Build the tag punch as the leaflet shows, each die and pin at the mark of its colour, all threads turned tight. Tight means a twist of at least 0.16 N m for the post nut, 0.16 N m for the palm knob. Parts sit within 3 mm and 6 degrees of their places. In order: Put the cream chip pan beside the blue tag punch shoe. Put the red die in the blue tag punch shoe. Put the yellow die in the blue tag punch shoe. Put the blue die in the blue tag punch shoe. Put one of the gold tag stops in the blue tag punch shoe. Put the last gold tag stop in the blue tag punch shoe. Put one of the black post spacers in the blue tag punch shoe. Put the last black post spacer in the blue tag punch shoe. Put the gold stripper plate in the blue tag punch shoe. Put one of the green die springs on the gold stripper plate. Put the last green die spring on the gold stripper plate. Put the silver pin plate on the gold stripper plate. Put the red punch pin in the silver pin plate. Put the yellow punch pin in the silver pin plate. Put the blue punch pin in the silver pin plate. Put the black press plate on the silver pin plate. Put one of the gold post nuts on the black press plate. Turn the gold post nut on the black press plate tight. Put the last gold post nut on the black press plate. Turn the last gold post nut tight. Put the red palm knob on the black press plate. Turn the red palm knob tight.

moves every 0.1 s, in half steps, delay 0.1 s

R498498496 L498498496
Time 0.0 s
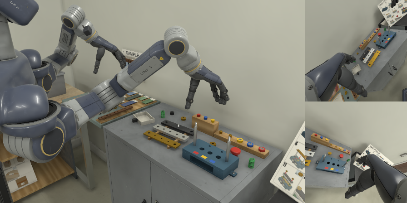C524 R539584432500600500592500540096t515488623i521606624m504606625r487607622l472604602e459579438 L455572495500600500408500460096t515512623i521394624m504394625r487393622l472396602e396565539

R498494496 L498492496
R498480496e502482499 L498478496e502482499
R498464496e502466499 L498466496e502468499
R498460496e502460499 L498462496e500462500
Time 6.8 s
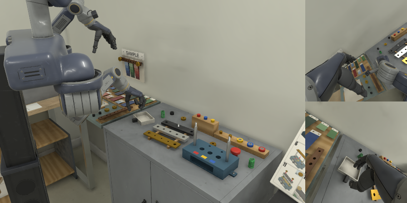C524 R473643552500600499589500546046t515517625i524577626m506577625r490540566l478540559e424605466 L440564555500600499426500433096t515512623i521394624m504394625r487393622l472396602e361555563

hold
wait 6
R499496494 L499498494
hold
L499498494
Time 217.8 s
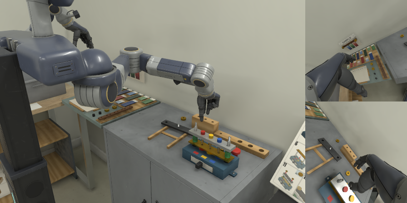C524 R549618481501600501544498590051t515514624i524580626m507580625r490540566l479539560e477562491 L412564560500600499445499416096t515512623i521394624m504394625r487393622l472396602e337560553

R458500592500514500500e405500512
R456498593501514502500e414502505
R458500592498514501500e420504499
R458508592498516501500e423514495
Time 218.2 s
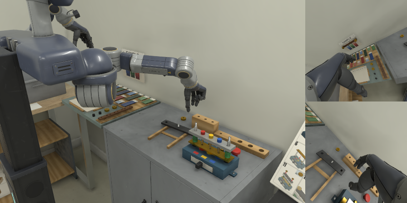C524 R540618500501600501553499585052t515514624i524580626m507580625r490540566l479539560e456562494 L412563560500600499445500416096t515512623i521394624m504394625r487393622l472396602e337560553

R459518589500516500500e433518493
R462536583500514500500e448524491
R470560563500512500500e467540493
R483582536502508499500e481548494
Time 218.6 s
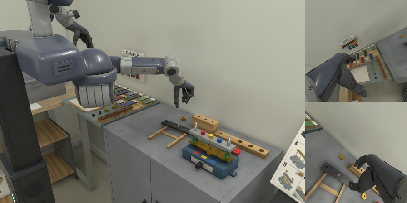C524 R530624522500600499563500577052t515514624i524580626m507580625r490540566l479539560e441566492 L412563560500600499445500416096t515512623i521394624m504394625r487393622l472396602e337560554

R492590515503504501500e495550496
R498582501e504548495
R500564496e507536496
R500546496e505524497
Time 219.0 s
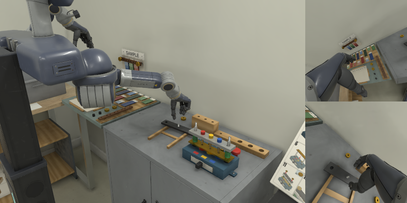C524 R529643526500600500566500575052t515513624i524580626m507580625r490540566l479539560e440577491 L412563560500600499445500416096t515512623i521394624m504394625r487393622l472396602e338559554

R499526498
hold
hold
R500498496
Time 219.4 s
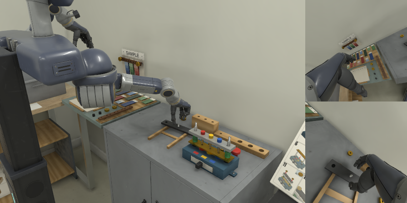C524 R529648526500600500566500575052t515513624i524580626m507580625r490540566l479539560e440580491 L412563560500600499445500416096t515512623i521394624m504394625r487393622l472396602e337560554

hold
hold
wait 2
R501508497
R501518497
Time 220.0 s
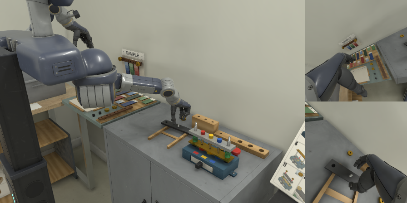C524 R529648526500600500566500575052t515513624i524580626m507580625r490540566l479539560e440580491 L412563560500600499445500416096t515512623i521394624m504394625r487393622l472396602e337560554

R501526497
R503532496499500498500
R503530496
R500524496
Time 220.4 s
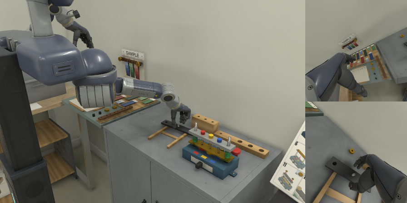C524 R529655526500600500566500576052t515513624i524580626m507580625r490540566l479539560e441584490 L412563560500600499445500416096t515512623i521394624m504394625r487393622l472396602e337560554

R500516496
R499510498
hold
hold
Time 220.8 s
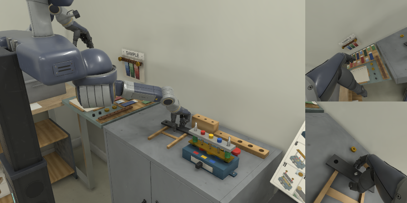C524 R529658526500600500566500575052t515513624i524580626m507580625r490540566l479539560e442587489 L412563560500600499445500416096t515512623i521394624m504394625r487393622l472396602e337560554

Rt500505500i500495500m499496500
Rt500506500m499495500
Ri500495500m500495500
Rt500504500i500494500m500495500
Rt500503500i500494500m500495500
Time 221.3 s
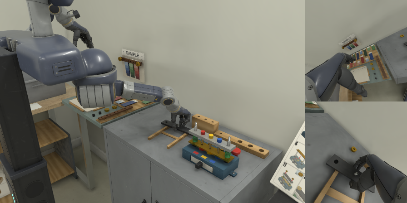C524 R529658526500600500566500575042t515518624i524575626m506575625r490540566l479539560e442587489 L412563560500600499445500416096t515512623i521394624m504394625r487393622l472396602e337560554

Rt500503500i500494500m500495500
Rt500498500i500499500m500498500
Rt501512498i499493498m500495498r500501499l500500499
Rt502526494i498487497m500489496r500500497l501500497
Rt504537488i498482495m499484494
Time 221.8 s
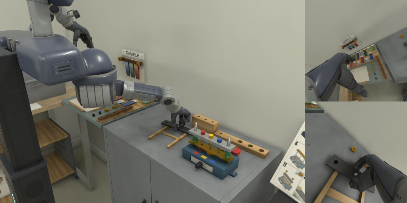C524 R529658526500600500566500575037t515519624i524571626m506571625r490540566l479539560e442587489 L412563560500600499445499416096t515512623i521394624m504394625r487393622l472396602e337560554

Rt504535488r500500497
Rt504536488i498480494m499483494r500500497l501500497
Rr500500497
Rr500500497
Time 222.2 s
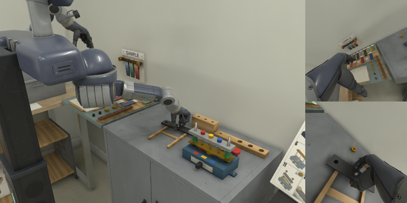C524 R529658526500600500566500575034t515521624i524570626m506570625r490540562l479539556e441587489 L412563560500600499445500416096t515512623i521394624m504394625r487393622l472396602e337560554

Ri497481494r500500497l500500498
R500496496
R500486496e502488504
R499472498r499501498l500501499e498478505
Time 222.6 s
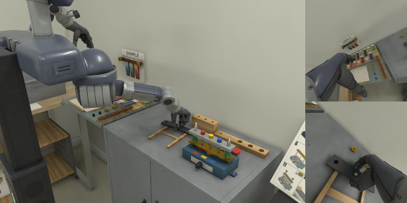C524 R529658526500600500566500575034t515521624i524570625m506570625r491540559l479539553e441587489 L412564560500600499445499416096t515512623i521394624m504394625r487393622l472396602e337560554

R499452498e497470506
R501430497e495462507
R500414496r500501499l500501499e495456507
R501406493e495446507
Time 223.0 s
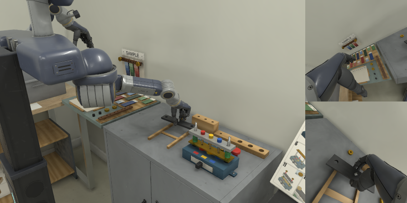C524 R529648526500600500566500575034t515521624i524570625m506570625r490540557l479540552e440580491 L412563560500600499445499416096t515512623i521394624m504394625r487393622l472396602e337560553

R508408476500502500500
R515416456500504500500r500501499l500501499
R524434435498504501500
R530454421499504503500e531470508
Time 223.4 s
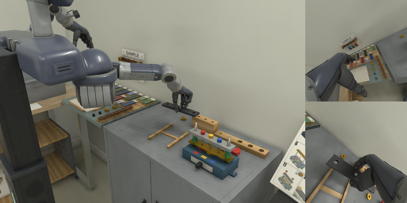C524 R531628521501600500567499574034t515521624i523570625m506570625r490541557l478541551e440570492 L412564560500600499445499416096t515512623i521394624m504394625r487393622l472396602e337560554

R535472412501504502500t503536487r499502499e536478508
R535482407500504500500e544486506
R535486407500504500500e548492506
R535488407500504500500e556490504
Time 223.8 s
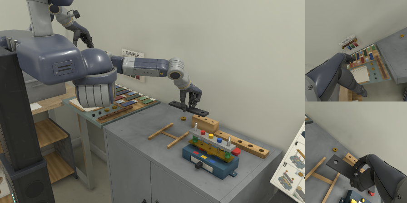C524 R538621503500600500569500572034t514521624i523570625m506570625r490543556l478542551e447565493 L412563560500600499445499416096t515512623i521394624m504394625r487393622l472396602e337560554

R536488406500504500500e564492502
R535490404500504500500e573496497
R534492405500504500500e574496495
R533492408500504500500e576494489
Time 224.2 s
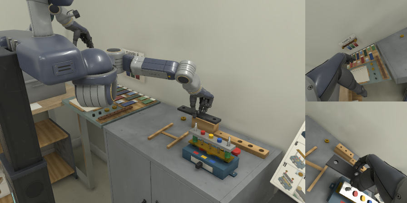C524 R546619482500600500571500570034t514521624i523570625m506570625r489543556l478542551e462563494 L412563560500600499445500416096t515512623i521394624m504394625r487393622l472396602e337560553

R531496418500504500500e570498488
R525500432498504501500e563502482
R518504452e542504489
R508508469e527506490
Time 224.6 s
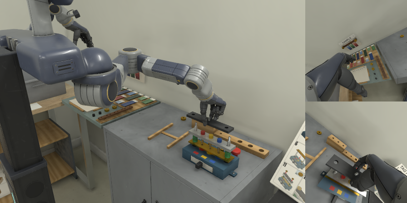C524 R553618465500600500573500568034t514521624i523570625m506570625r489543556l478542551e477563491 L412563560500600499445500416096t515512623i521394624m504394625r487393622l472396602e337560553

R503504485
hold
R499496498
hold
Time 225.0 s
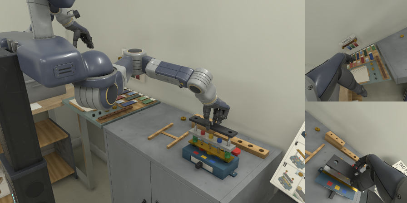C524 R555620461500600499574501568034t514521624i523570625m506570625r489543556l478542551e481563490 L412563560500600499445500416096t515512623i521394624m504394625r487393622l472396602e338560554

hold
hold
hold
R501506497503502496500
R501514497
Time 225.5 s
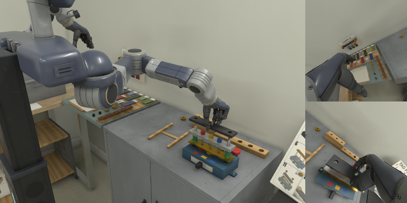C524 R555620461500600499574500568034t514521624i523570625m506570625r489543556l478542551e481564490 L412563560500600499445500416096t515512623i521394624m504394625r487393622l472396602e338560554

R500518496501502497500
R500518496
R499518498
R499516498
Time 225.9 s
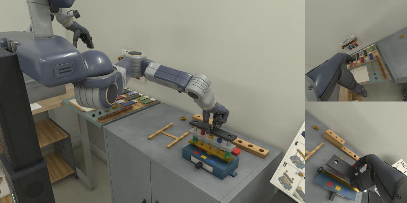C524 R555624461502600500575498567034t514521624i523570625m506570625r489543556l478542551e480566490 L412563560500600499445500416096t515512623i521394624m504394625r487393622l472396602e338560554

R499516498
R498514496
R500508496
R501504497
